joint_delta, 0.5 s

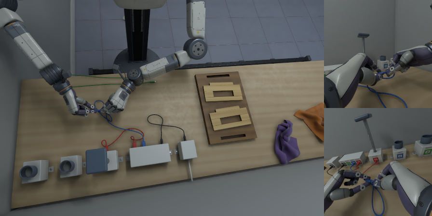R joints 53 71 -81 101 70 -7 66, 568 -263 87, 17 75 -63, 97 -22 0, 0, tips 14 41 126, 17 51 126, 7 44 68, -10 41 60, -21 40 54. L joints 52 6 -91 78 -47 -35 141, 571 -223 87, 34 -77 -54, -80 6 -60, 0, tips 15 -38 124, 16 -56 126, 6 -44 65, -10 -41 57, -21 -40 52. Torso joints 707. Base. Camera 826 -81 907, -27 16 -95, 14 98 13

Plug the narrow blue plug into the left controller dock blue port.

R512506489503520501485508t500489498i498514499m500500507r500498504l500498503 L501500499501502499496500t502482493i503518493m500499497r499499499l500499499
